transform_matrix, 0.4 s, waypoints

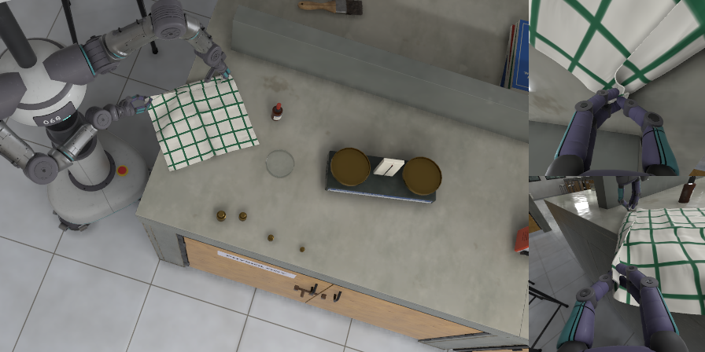R 101 263 872, -8 94 -34, 100 8 0, 0, tips 0 -4 98, 8 4 98, -8 4 98. L 127 521 872, 11 29 -95, -88 -42 -23, 0, tips 0 5 96, 8 -3 97, -8 1 96. Camera 897 75 2622, -22 22 -95, 47 88 9
right matrix: -0.026 0.997 -0.079 0.101 0.340 0.083 0.937 0.263 0.940 -0.003 -0.341 0.872; gripper: 0.000; thumb: 0.000 -0.004 0.098; index: 0.008 0.004 0.098; middle: -0.008 0.004 0.098
left matrix: 0.469 -0.876 0.114 0.127 -0.859 -0.422 0.291 0.521 -0.207 -0.235 -0.950 0.872; gripper: 0.000; thumb: 0.000 0.005 0.096; index: 0.008 -0.003 0.097; middle: -0.008 0.001 0.096

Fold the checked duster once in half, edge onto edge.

right matrix: 0.004 1.000 0.007 0.130 0.342 -0.008 0.940 0.260 0.940 -0.002 -0.342 0.914; gripper: 0.001; thumb: 0.000 0.009 0.092; index: 0.008 -0.005 0.094; middle: -0.008 -0.005 0.094
left matrix: 0.461 -0.880 0.115 0.155 -0.862 -0.414 0.292 0.519 -0.210 -0.234 -0.949 0.913; thumb: 0.000 -0.001 0.093; index: 0.008 0.003 0.094; middle: -0.008 0.004 0.095
